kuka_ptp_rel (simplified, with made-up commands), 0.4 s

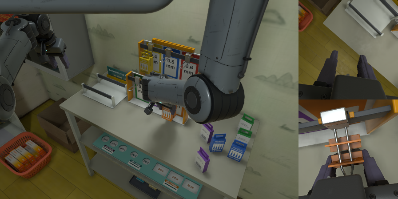R joints -18 -1 -25 82 39 -43 21, 317 -171 122, 34 -21 -92, -52 -85 0, 51. L joints -22 -4 11 121 -23 -78 12, 366 271 322, 34 0 -94, 0 -100 0, 40. Torso joints 737. Base. Camera -356 -109 753, 76 2 -65, 2 -100 -1

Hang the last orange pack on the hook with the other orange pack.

R: PTP_REL {A1 0.25, A2 -0.09, A3 0.20, A4 -0.56, A5 -0.37, A6 0.23, A7 0.25}
R: GRIP(49.3)
